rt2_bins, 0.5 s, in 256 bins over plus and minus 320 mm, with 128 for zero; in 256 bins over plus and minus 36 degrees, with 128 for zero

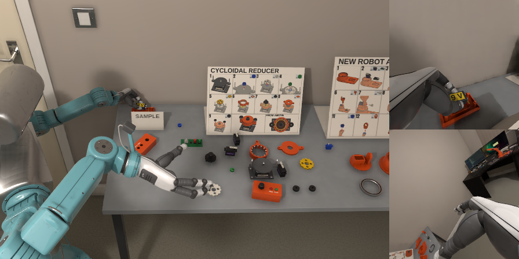R 487 -389 503, 97 8 -22, 4 -98 -20, 96, tips 15 -12 123, 21 106 124, 4 106 125. L 639 366 52, 61 -34 -72, -52 -86 -3, 10, tips 14 -30 124, 15 -65 125, 6 -45 62. Base. Camera 172 -897 1216, 37 61 -70, 87 -49 4

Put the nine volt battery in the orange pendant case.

0 128 128 128 128 128 128 0 128 128 128 128 128 128 128 128 128 130 127 124 120 129 144 255 128 128 128 128 128 128 128 128 128 128 128 128
